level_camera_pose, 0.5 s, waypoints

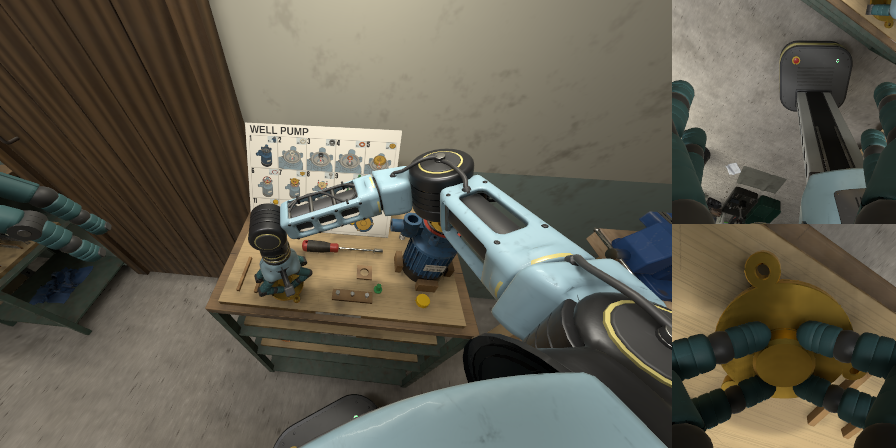R -123 559 287, 0 100 0, -90 0 -43, 13, tips 19 -15 108, 19 15 108, -19 13 108, -19 -13 108. L -305 191 123, 0 100 0, 91 0 41, 112, tips 19 66 131, 19 -66 131, -19 -66 131, -19 66 131. Base. Head -24 49. Camera 1396, 0 75 66, 100 0 0
R469640322500600500410500457013t500500500i500500500m500500500r500500500 L424548281500600500591500541112t500500500i500500500m500500500r500500500 B500500500 E500500

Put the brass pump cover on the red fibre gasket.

R489614325500600500401500486000t500510493i500485489m500487490r500513491
